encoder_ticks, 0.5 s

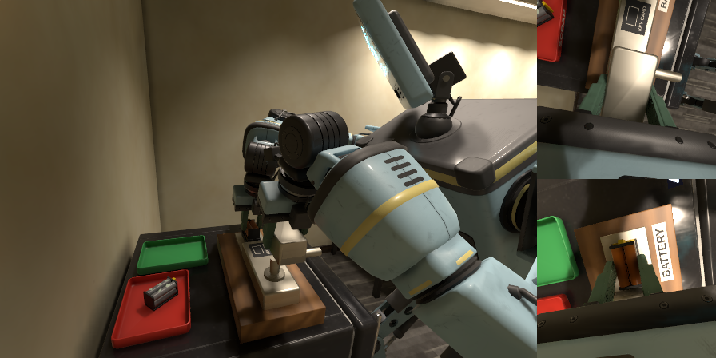R joints 140 24 -106 98 -84 97 159, 519 -159 100, 2 -34 -94, -100 -3 -1, 31. L joints 111 27 -55 101 -89 99 -17, 511 67 180, 2 -38 -92, -100 -3 0, 49. Torso joints 310. Base. Camera 659 459 413, -27 -92 -28, -96 27 4
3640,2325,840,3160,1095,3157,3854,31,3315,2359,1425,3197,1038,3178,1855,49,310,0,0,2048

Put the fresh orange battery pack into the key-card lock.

3626,2323,833,3161,1082,3145,3859,0,3315,2359,1425,3196,1038,3178,1855,40,310,0,0,2048
